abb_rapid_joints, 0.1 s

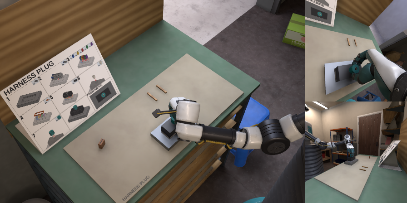R joints 41 -11 64 -46 -97 76, 582 -241 102, 1 0 -100, 20 -98 0, 23, tips 10 26 124, 25 63 125, 6 66 125, -10 43 56, -22 42 51. Torso joints 398. Base. Camera 607 535 1247, 5 -59 -80, -100 -9 1
MoveAbsJ [41.4,-10.7,63.5,-45.6,-97.0,76.3], vmax, fine, tool0;
g_MoveTo 23.3;
Set_thumb [10.1,26.3,123.7];
Set_index [25.1,63.2,125.3];
Set_middle [6.4,66.0,125.4];
Set_ring [-10.2,42.6,55.7];
Set_little [-21.9,42.2,51.2];
Set_torso [398.1];
Set_base [0.0,0.0,0.0];

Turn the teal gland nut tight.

MoveAbsJ [41.5,-10.7,63.5,-45.6,-97.0,76.3], vmax, fine, tool0;
g_MoveTo 37.4;
Set_thumb [12.1,17.3,123.7];
Set_index [25.1,74.2,125.3];
Set_middle [6.4,76.0,125.4];
Set_ring [-10.2,41.6,57.7];
Set_little [-21.4,41.9,51.6];
Set_base [-0.1,-0.1,0.0];
